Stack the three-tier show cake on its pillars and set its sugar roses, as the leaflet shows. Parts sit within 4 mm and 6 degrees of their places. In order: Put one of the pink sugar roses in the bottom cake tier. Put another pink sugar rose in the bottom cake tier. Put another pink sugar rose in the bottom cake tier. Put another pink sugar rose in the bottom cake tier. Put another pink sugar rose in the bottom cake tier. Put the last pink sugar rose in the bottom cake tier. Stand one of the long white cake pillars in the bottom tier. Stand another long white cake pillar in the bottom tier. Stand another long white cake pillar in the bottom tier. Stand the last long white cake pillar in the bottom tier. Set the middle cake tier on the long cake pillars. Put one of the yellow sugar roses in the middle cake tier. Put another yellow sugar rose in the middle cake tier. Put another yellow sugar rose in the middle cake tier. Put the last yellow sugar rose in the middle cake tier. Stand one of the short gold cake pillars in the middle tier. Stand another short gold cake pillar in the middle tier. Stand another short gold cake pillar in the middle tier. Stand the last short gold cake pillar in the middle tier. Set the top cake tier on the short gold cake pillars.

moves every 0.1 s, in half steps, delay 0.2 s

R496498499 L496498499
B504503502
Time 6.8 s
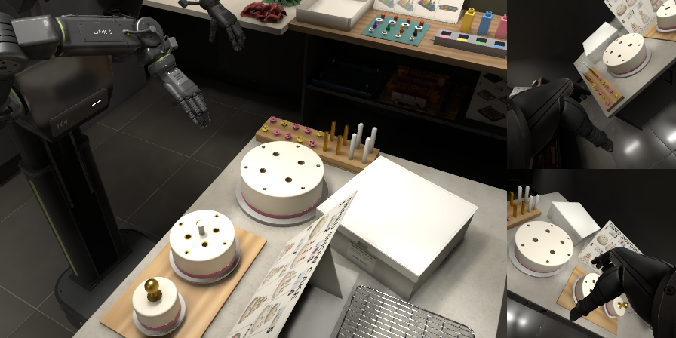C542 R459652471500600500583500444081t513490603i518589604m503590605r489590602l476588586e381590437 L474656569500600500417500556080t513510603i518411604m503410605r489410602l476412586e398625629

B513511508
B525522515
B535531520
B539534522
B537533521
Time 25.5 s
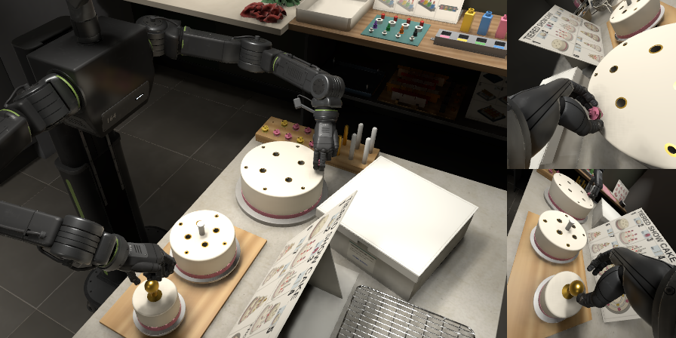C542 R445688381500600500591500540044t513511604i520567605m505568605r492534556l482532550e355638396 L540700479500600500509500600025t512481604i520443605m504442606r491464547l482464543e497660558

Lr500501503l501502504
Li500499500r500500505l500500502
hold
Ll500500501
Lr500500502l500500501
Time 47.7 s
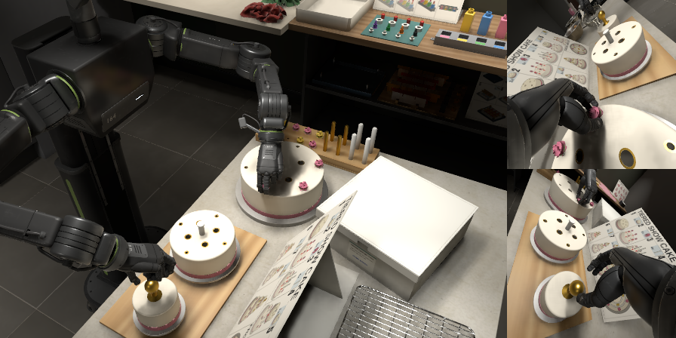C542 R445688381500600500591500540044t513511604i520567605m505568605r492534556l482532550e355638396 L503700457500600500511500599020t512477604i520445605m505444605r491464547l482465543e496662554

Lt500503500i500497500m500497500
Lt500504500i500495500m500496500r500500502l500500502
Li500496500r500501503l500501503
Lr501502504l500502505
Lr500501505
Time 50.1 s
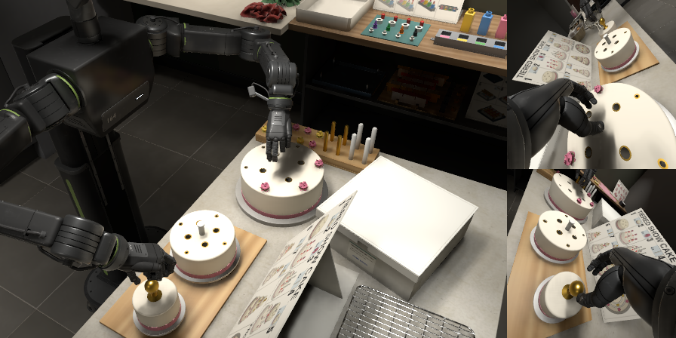C542 R445688382500600500591500541044t513511604i520567605m505568605r492534556l482532550e355638396 L510689480501600499511501599031t512483604i520438606m506439605r492466555l482467550e497658572

L536514633
L538516634
L539520632
L539524632
L537528629e459486572
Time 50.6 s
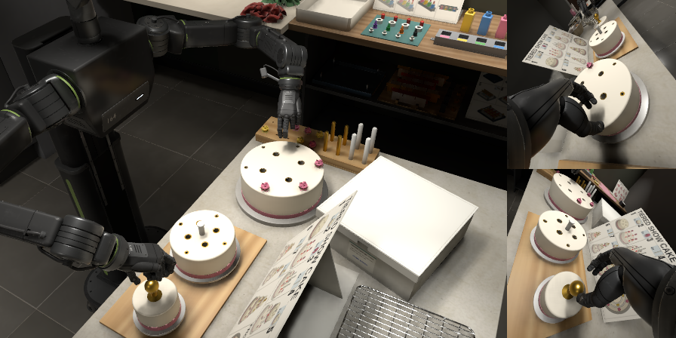C542 R445688381500600500591500540044t513511604i520567605m505568605r492534556l482532550e355639396 L518691507501600500511500599031t512483604i520438606m506439605r492466555l482467550e491658594

L536532627e459488564
L534536624e464490553
L531546613e466500543
L527554598e473500532
L519556565
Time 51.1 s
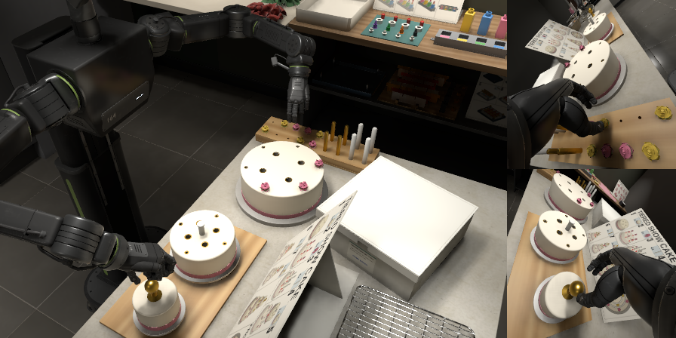C542 R445688382500600500591500541044t513511604i520567605m505568605r492534556l482532550e355638396 L527698533500600500511500599031t512483604i520438606m506439605r492466555l482467550e482656609

L510550535
L501534513
hold
hold
L498500501
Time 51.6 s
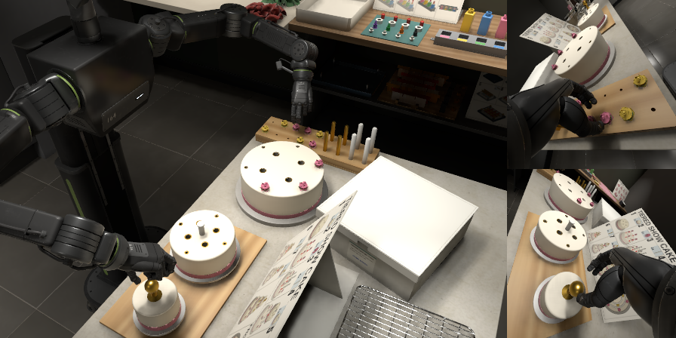C542 R445688382500600500591501540044t513511604i520567605m505568605r492534556l482532550e355638396 L530708544500600500511500599031t512483604i520438606m506439605r492466555l482467550e478657614

hold
hold
hold
L498498500
L497498497
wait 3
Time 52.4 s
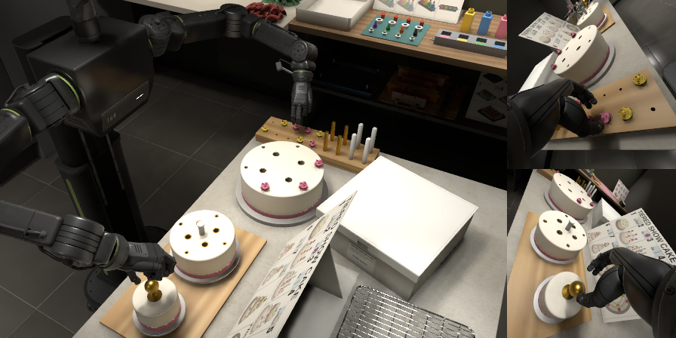C542 R445688382500600500591500540044t513511604i520567605m505568605r492534556l482532550e355638396 L530708544500600500511500599031t512483604i520438606m506439605r492466555l482467550e478657614

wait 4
L500510502
L499522504
L499532504
L500536502t500498500i500504500m500503500
L498534501t500496500i500506500m500505500
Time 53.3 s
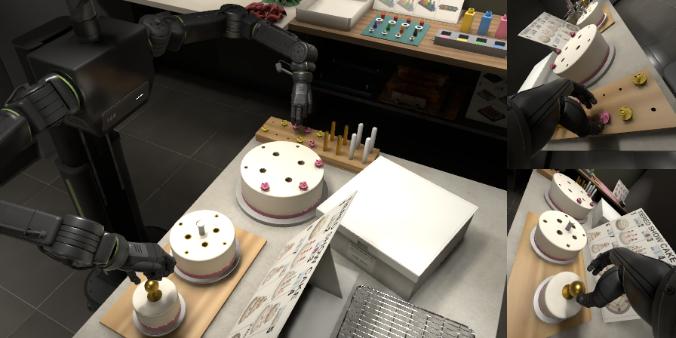C542 R445688382500600500591500540044t513511604i520567605m505568605r492534556l482532550e355638396 L530710544500600500511500599031t512483604i520438606m506439605r492466555l482467550e479658613

L498532501i500506500m500505500
L498522501t500496500i500506500m500505500
Lt500497500i500506500m500505500
Lt500501500i500502500m500501500
Lt501494499i499503499m499502499r500500499
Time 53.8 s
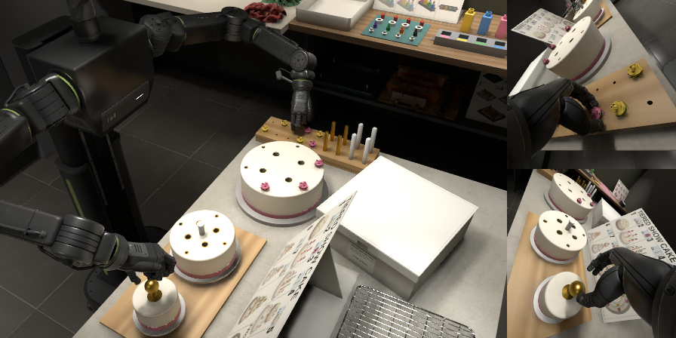C542 R445688382500600500591500540044t513511604i520567605m505568605r492534556l482532550e355638396 L530717544500600500511500599023t512479604i520444606m506444605r492466555l482467550e479660613

Lt502486496i499506497m499505497r500500497l500500498
Lt502481495i499508497m499508497l501500498
Lt502483495i499508497m500507497
Lt502483495i498509497m500508497r500500498l501499498
L498488500r500500498
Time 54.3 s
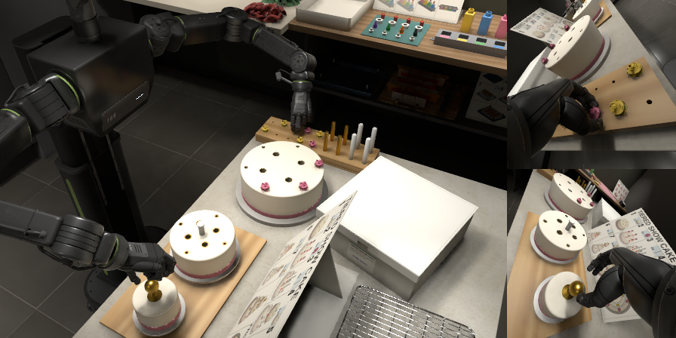C542 R445688382500600500591500540044t513511604i520567605m505568605r492534556l482532550e355638396 L530717544500600500511500599019t512478604i520446605m505446605r492466553l482467548e479660612

L498470501r500500498l500500498
L497450497t501483495r500500498l500500498
L492436490
L479428468r500500498l500500498
L463426441
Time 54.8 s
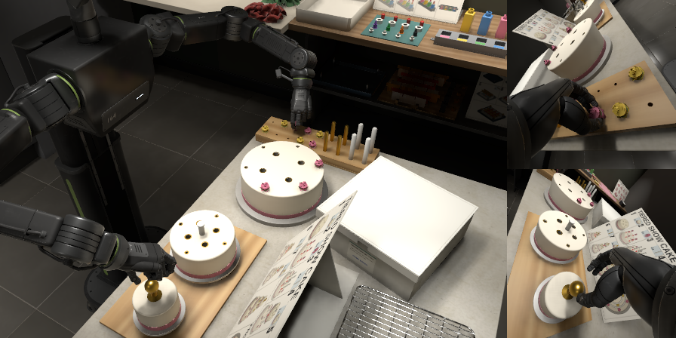C542 R445688382500600500591501541044t513511604i520567605m505568605r492534556l482532550e355638396 L530714544500600500511500599019t513477604i519446605m505446605r492466551l482467546e478659613

L449428417
L438436402r500499499l500499499
L434444393e530498462
L433450390e537494452
L432454388e539500444
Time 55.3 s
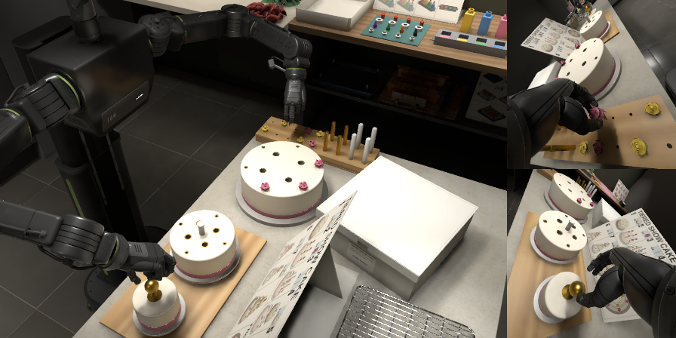C542 R445688382500600500591501540044t513511604i520567605m505568605r492534556l482532550e355638396 L522699531500600501511499599019t512477604i519446605m505446605r492466548l482466544e481657611

L429458389t501483495r499499499l500499500e542500432
L430464387
L430468387
L428474385
L428480385
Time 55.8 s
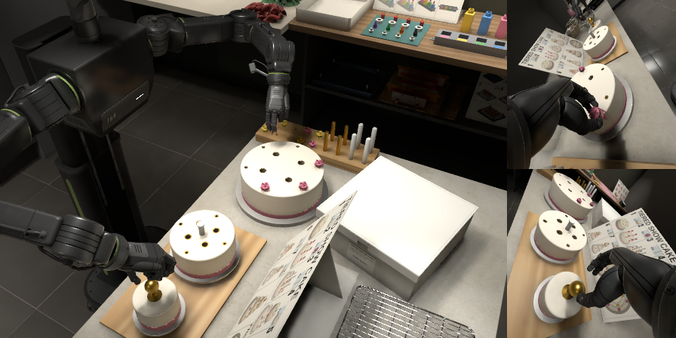C542 R445688382500600500591501540044t513511604i520567605m505568605r492534556l482532550e355638396 L508690507500600501511499599019t512477604i519446605m505446605r491464547l482465543e489656599

L432492392
L438508404
L452524428e513510433
L472536458
L487536484
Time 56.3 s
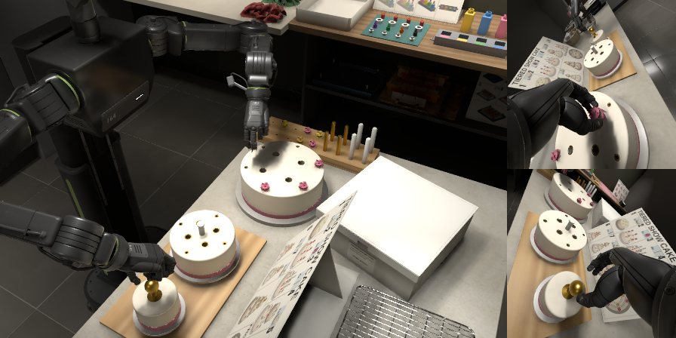C542 R445688381500600500591501540044t513511604i520567605m505568605r492534556l482532550e355638396 L494687484500600501511499599019t512477604i519446605m505446605r491464547l482465543e496658579

L496524499
hold
hold
hold
hold
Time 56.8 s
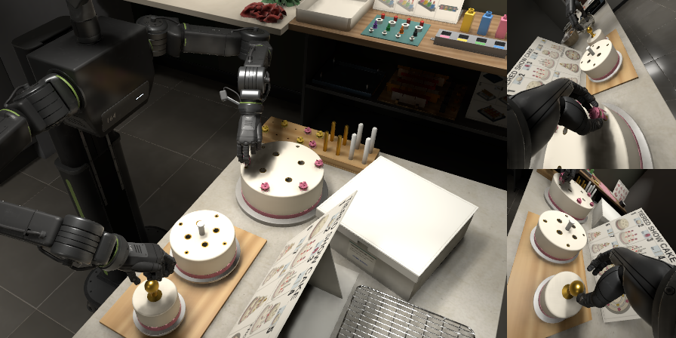C542 R445688381500600500591500541044t513511604i520567605m505568605r492534556l482532550e355638396 L491693478500600501511499599019t512477604i519446605m505446605r491464547l482465543e496660574

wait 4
L499498504
Lt500483495i499509498m500507498
hold
L499500504
hold
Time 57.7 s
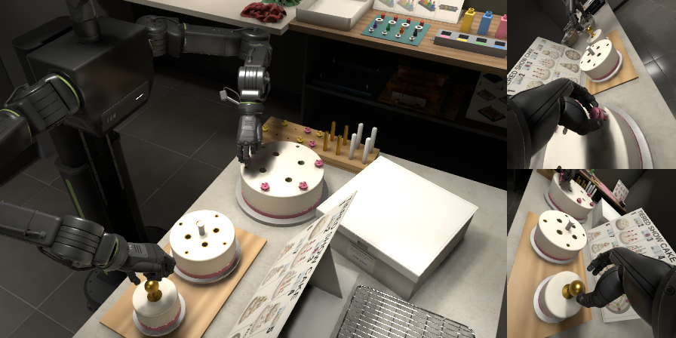C542 R445688381500600500591500540044t513511604i520567605m505568605r492534556l482532550e355638396 L491693478500600500511500599019t511477604i520446605m505445605r491464547l482465543e496660575

L499500504
hold
L499500504
L500504502
L500510502
L498512501
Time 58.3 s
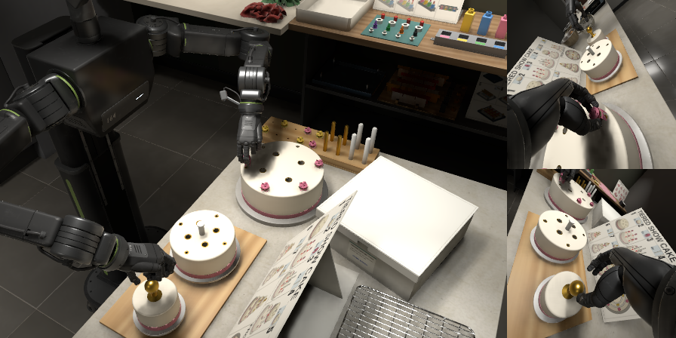C542 R445688381500600500591500540044t513511604i520567605m505568605r492534556l482532550e355638396 L491693478500600500511500599019t510477604i520446606m505445605r491464547l482465543e496660575

L497514503t503484495m500509497
L499512504
L499514504
L500514502
L499514504
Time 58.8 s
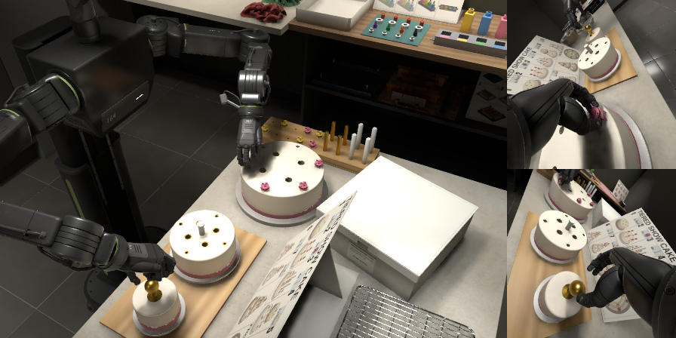C542 R445688381500600500591500540044t513511604i520567605m505568605r492534556l482532550e355638396 L490696478500600500511500599019t511477604i520446606m505445605r491464547l482465543e496661575

L499514504
L499512504
L499514504
L499510504t501492498i499505498m500504498
Lt501500500i500501500m500501500
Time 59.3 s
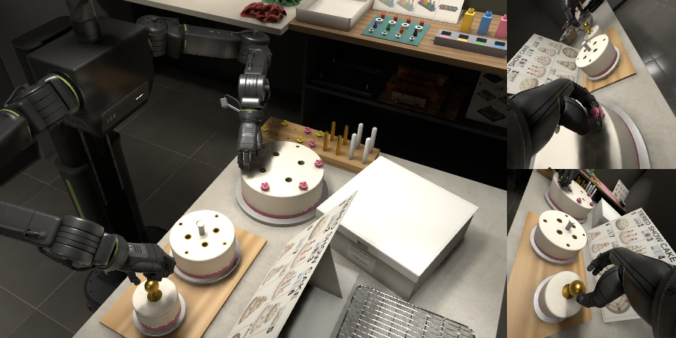C542 R445688381500600500591500540044t513511604i520567605m505568605r492534556l482532550e355638396 L490699478500600500511500599019t511477604i520446606m505445605r491464547l482465543e495663575

Lt500501500i500499500m500499500
Lt500501500i500498500m500498500
Lt500502500i500498500m500498500
L500500502t500502500i500497500m500497500
Lt500505500i500493500m500495500r500500501l500502502
Lt501503500i499492499r500502505l500501503
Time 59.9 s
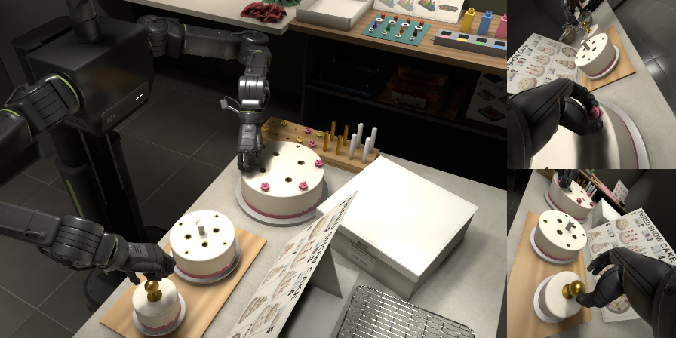C542 R445688381500600500591500540044t513511604i520567605m505568605r492534556l482532550e355638396 L490700478500600500511500599023t512479604i520444606m505443606r491464547l482465543e495664575

Lr500501504l501502504
Ll501500502
Li500501500r500500502l500500501
Ll500500501
Li501502501
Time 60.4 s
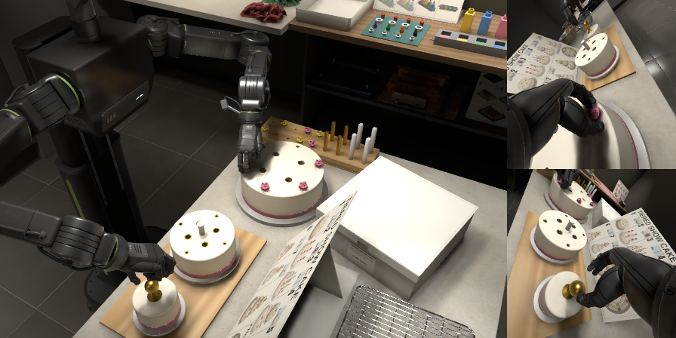C542 R445688381500600500591500541044t513511604i520567605m505568605r492534556l482532550e355638396 L490700478500600500511500599033t512483604i519436605m505439605r491466552l482466547e495664575

Lr500500502l500500501
Ll500500501
Li500501500l500500501
Lr500500501l501500501
hold
L499496504l501500501
L499480504
L501462504
L509450515
L519448530500498500500
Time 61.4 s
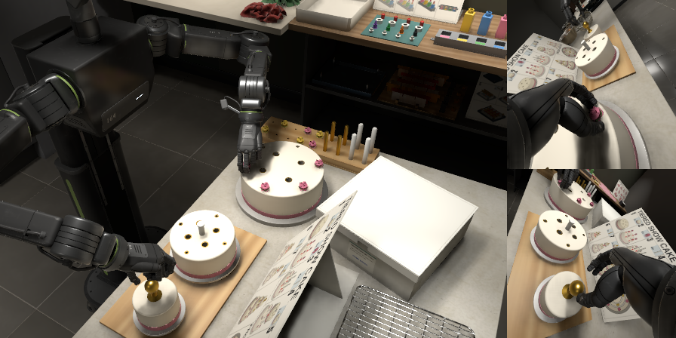C542 R445688381500600500591500540044t513511604i520567605m505568605r492534556l482532550e355638396 L490699478500600500511500599032t512483604i520438606m505438605r491466555l482467549e495663575

L542456556500494500500
R499498504 L560468579500490500500
L574482597500488500500
L579494605500488500500
L580502607500488500500
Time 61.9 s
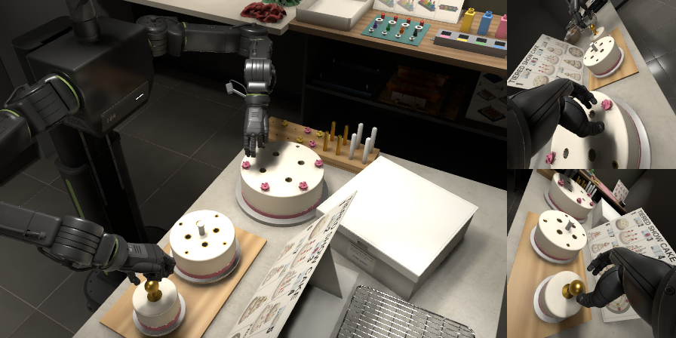C542 R445688381500600500591500541044t513511604i520567605m505568605r492534556l482532550e355638396 L497690485501600500508500600032t512483604i520438606m505438605r491466555l482467550e495659582

L580510607500488500500e469488575
L581514605500488500500e468486568
L581518605500488500500
L579522605500488500500
L579526605500488500500
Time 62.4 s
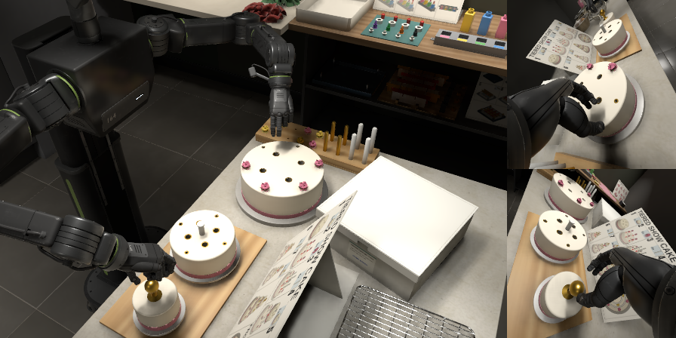C542 R445688381500600500591500540044t513511604i520567605m505568605r492534556l482532550e355638396 L514690507500600500499500600032t512483604i520438606m505438605r491466555l482467550e489657599

L577534602502488500500
L576538600502488499500
L568548589500488498500
L557556576500490498500
L538558553
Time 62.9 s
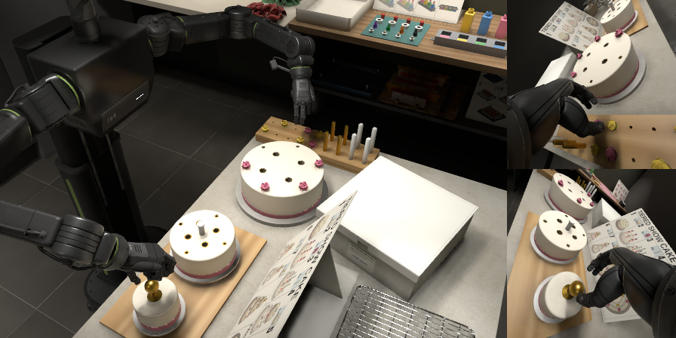C542 R445688382500600500591500540044t513511604i520567605m505568605r492534556l482532550e355638396 L531696528500600500491500600032t512483604i520438606m505438605r491466555l482467550e483656608

L520552528
L506536510
hold
L498506501500498500500
hold
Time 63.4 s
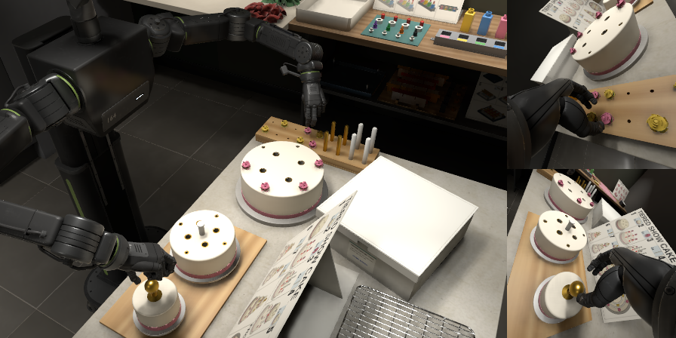C542 R445688382500600500591500540044t513511604i520567605m505568605r492534556l482532550e355638396 L539707539500600500487500599032t512483604i520438606m505438605r491466555l482467550e481659609

hold
L498498501
hold
hold
L498498500
hold
L498498500
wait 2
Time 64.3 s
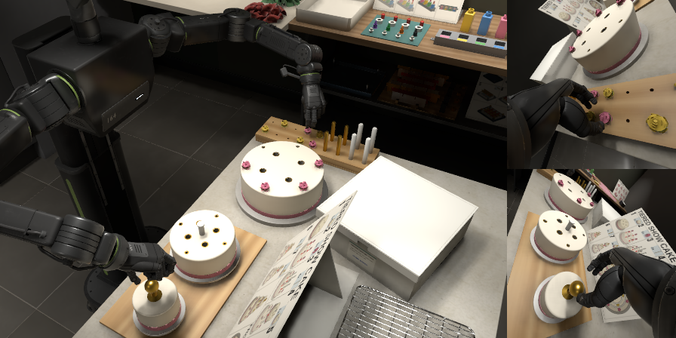C542 R445688382500600500591500540044t513511604i520567605m505568605r492534556l482532550e355638396 L539708539500600500486500599032t512483604i520438606m505438605r491466555l482467550e481659609

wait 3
L498510501
L498522501
L498532501
L498536501t500498501i500504500m500503500
L498536501t500496501i500506500m500505500
L498532500t500495500i500506500m500506500
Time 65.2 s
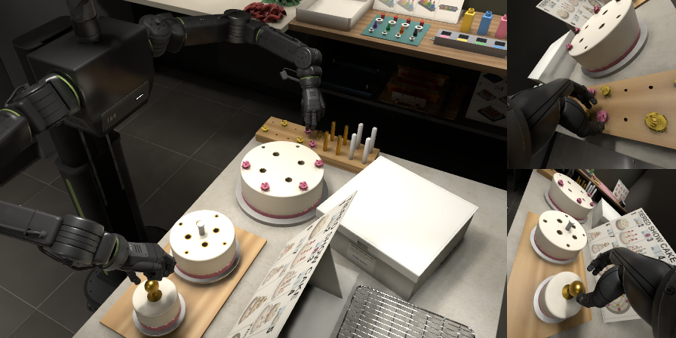C542 R445688382500600500591500540044t513511604i520567605m505568605r492534556l482532550e355638396 L539712539500600500486500599032t512483604i520439606m505438605r491466555l482467550e481660609

L498520500t500494500i500506500m500506500
Lt500494500i500506500m500506500
L498502501t500500499i500507500m500501500
Lt501495499i499503499m500503499
Lt501487496i499505498m500506497r500500498l500500499
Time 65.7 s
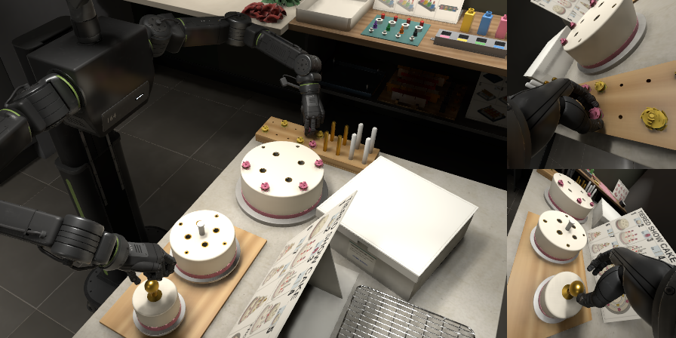C542 R445688382500600500591500540044t513511604i520567605m505568605r492534556l482532550e355638396 L539717538500600500486500599021t512479605i520447606m505445606r491466555l482467550e481662608

Lt502481495i498506497m500508497l500500498
Lt502485496i499505498m500506497r500500498
Li499506498r500500498l501500498
L500488502r500500498l501500498
L500470502r500500498e504484501
L497448497t501486496i499507498m500507498r500500498l500500498
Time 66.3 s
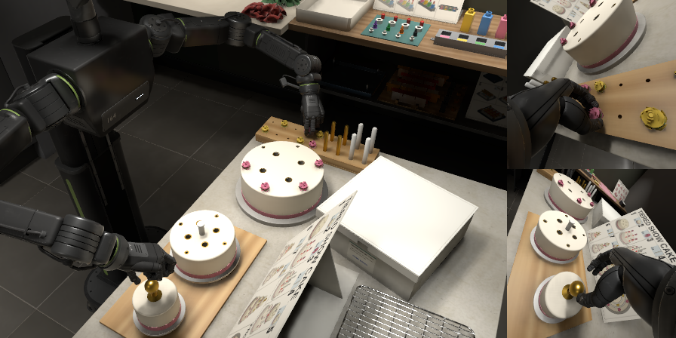C542 R445688382500600500591500540044t513511604i520567605m505568605r492534556l482532550e355638396 L539717539500600500486500599019t513478604i520447605m505445605r491466553l482467548e481662609

L490432491500496500500t501485496r500500498
L473422475500490500500r500500498l500500498
L454416453500482500500m499508497r500499498
L435416432500474500500t502483495i498508497m499509496r500499498l500499498
L422422418500468500500t502482494i498509497
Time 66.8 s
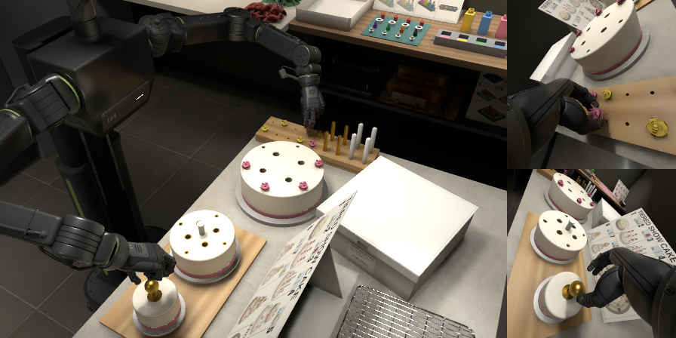C542 R445688382500600500591501540044t513511604i520567605m505568605r492534556l482532550e355638396 L538707537500600500484500599019t512478604i520447605m506445606r492466550l482467545e481658610

L415432412500464500500r500499499
L412440408500462500500r500499499l500499500
L411450405498462501500t502482495
L407458402498462501500
L410476407498462501500e543506426
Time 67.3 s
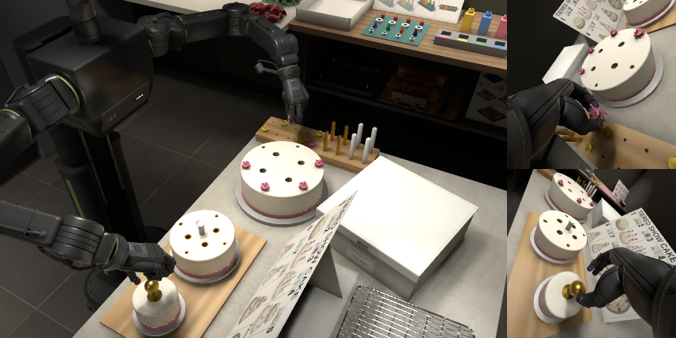C542 R445688382500600500591500540044t513511604i520567605m505568605r492534556l482532550e355638396 L522692521501600501462499592018t513477604i520447605m505446605r492465548l482465543e482654609

L420494416498466500500e542504424
L440518437498474500500e532498440
L462536463e518502463
L481538485
L492526498500498502500
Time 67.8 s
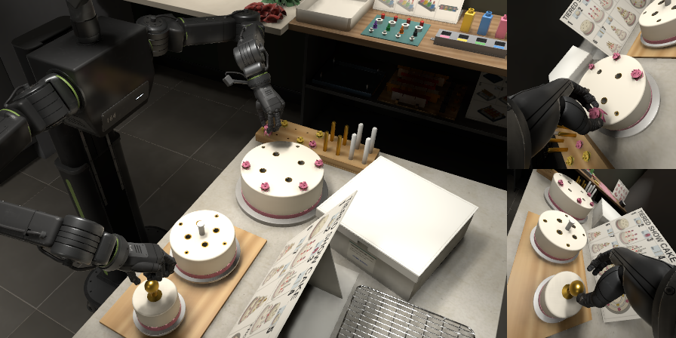C542 R445688381500600500591500540044t513511604i520567605m505568605r492534556l482532550e355638396 L505688502501600501440500580018t513478604i520447605m505446605r492464547l482465543e490655596

hold
hold
hold
hold
hold
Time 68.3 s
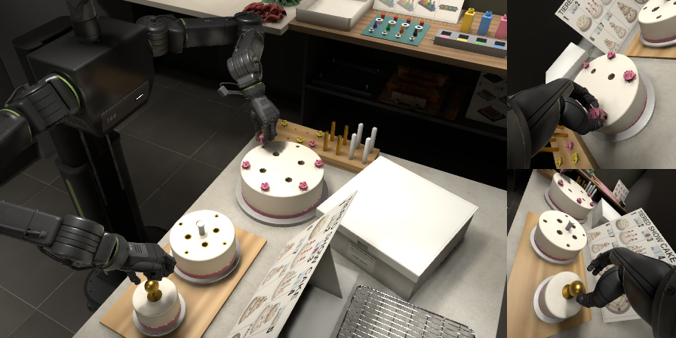C542 R445688381500600500591500540044t513511604i520567605m505568605r492534556l482532550e355638396 L503693500500600500437500578018t513478604i520447605m505446605r492464547l482465543e491656594

hold
L501500504
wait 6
L498500501
L496504499
L497508497
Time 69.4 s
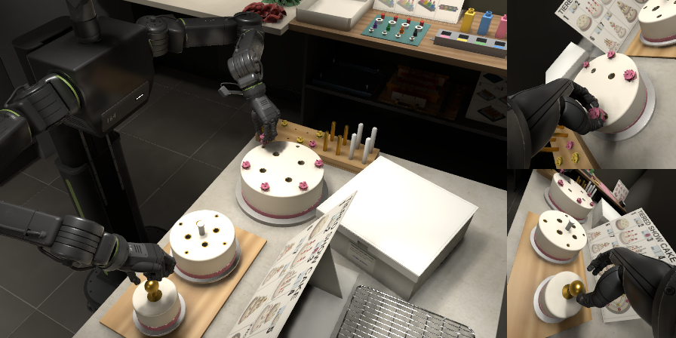C542 R445688381500600500591500540044t513511604i520567605m505568605r492534556l482532550e355638396 L503693500500600500438500578018t513478604i520447605m505446605r492464547l482465543e491656594

L499510498
L498512500
L500512502
L500512502
L500512502
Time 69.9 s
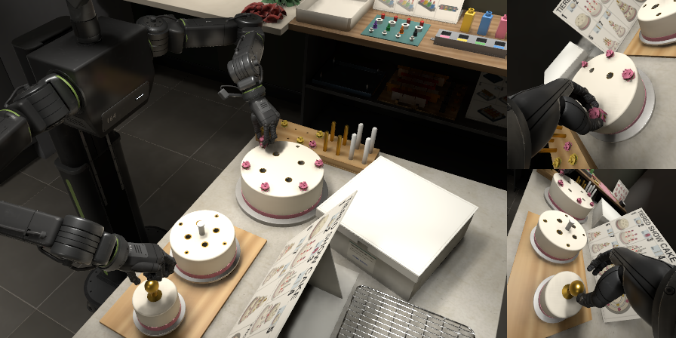C542 R445688381500600500591500540044t513511604i520567605m505568605r492534556l482532550e355638396 L503695499500600501437500578018t513478604i520447605m505446605r492464547l482465543e491657593

L498514501
L497514503
L499512504
L499512504
L500510502t500491498i499505499m500504499
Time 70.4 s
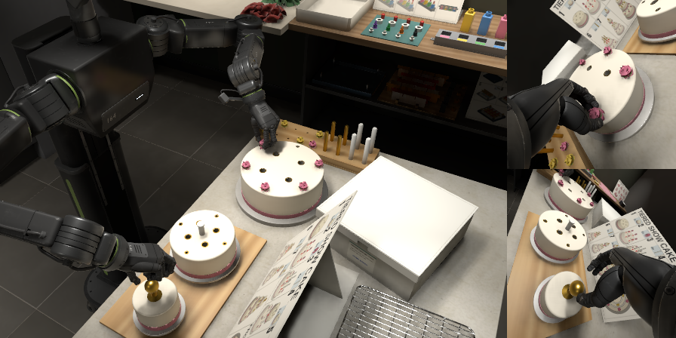C542 R445688381500600500591500540044t513511604i520567605m505568605r492534556l482532550e355638396 L503698499500600500438500578018t513478604i520447605m505446605r492464547l482465543e491658593

Lt500499500i500501500m500501500
Lt500501500i500499500m500499500
Lt500501500i500498500m500498500
Lt500501500i500497500m500498500
Lt500502500i500497500m500497500
Lt500505500i500494500m500495500r500500501l500501502
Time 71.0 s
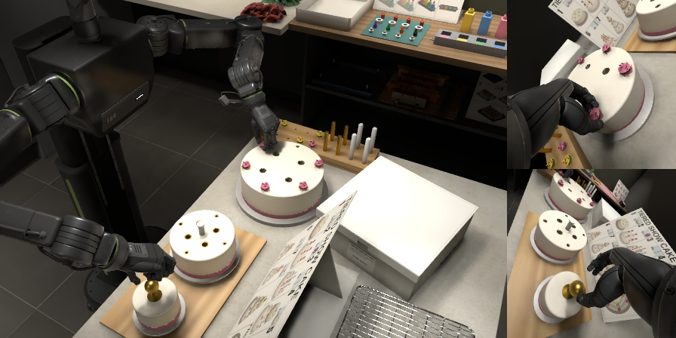C542 R445688381500600500591500540044t513511604i520567605m505568605r492534556l482532550e355638396 L503700499500600500438500578022t512480605i520446606m505444605r492464547l482465543e491659594

Lt500503500r500502505
Ll501502504
Lr500501503l500500503
Lm501500500r500500502l500500503
Lr500500502l500500502
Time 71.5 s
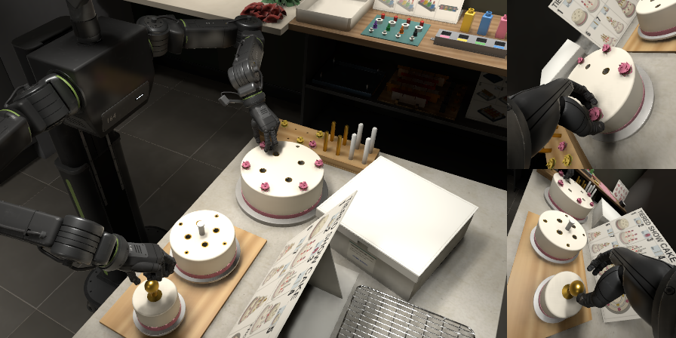C542 R445688381500600500591500540044t513511604i520567605m505568605r492534556l482532550e355638396 L503700499500600500438500578032t512483605i520439606m505439606r492466551l482466545e491659594

hold
Lr500500502
Lr500500502l500500501
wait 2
L498480501l501501501
L499460504500498500500
L506444508500492500500
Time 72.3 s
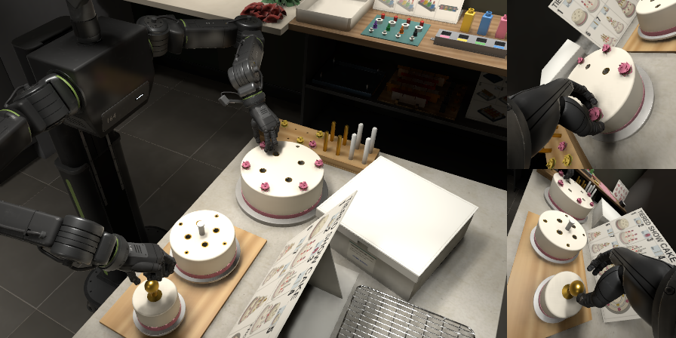C542 R445688381500600500591500540044t513511604i520567605m505568605r492534556l482532550e355638396 L503700499500600500438500578032t512484605i520439606m506438606r492466555l482467549e491659594

L517442513500484500500e505466497
L530452520500472500500e505456505
L543462527500462498500e503454503
L549476533500454500500e501458502
L553484534500452500500e501456502
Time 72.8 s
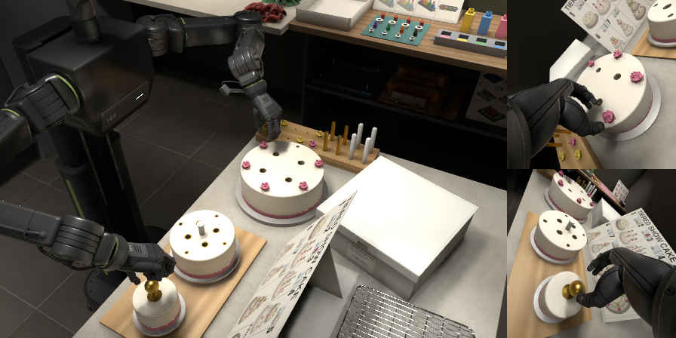C542 R445688381500600500591500540044t513511604i520567605m505568605r492534556l482532550e355638396 L505690501500600500432500573032t512483605i520439606m506438606r492466556l482467550e492654594

Re504498499 L553492534500452500500e500456500
L553496534500452498500e501454494
L551500534500452498500e502458492
L551506534500452498500e502460490
L551510534500452498500e503464488
